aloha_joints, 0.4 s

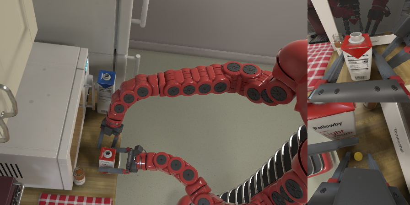R joints 41 25 -25 0 11 -23 -64, 710 -86 16, 16 38 -91, 93 -38 0, 47. L joints -56 1 25 22 -20 -18 -104, 707 -8 69, 96 -5 -26, -5 -100 0, 74. Torso joints 789. Camera 645 564 1280, -8 -58 -81, -99 -5 14
[-0.979, 0.020, 0.437, 0.383, -0.348, -0.311, -1.813, 0.93, 0.713, 0.443, -0.432, 0.002, 0.192, -0.404, -1.119, 0.59, 0.789]

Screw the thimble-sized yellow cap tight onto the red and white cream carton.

[-0.980, 0.021, 0.437, 0.381, -0.345, -0.311, -1.817, 0.84, 0.708, 0.442, -0.429, 0.003, 0.192, -0.405, -1.120, 0.52, 0.789]
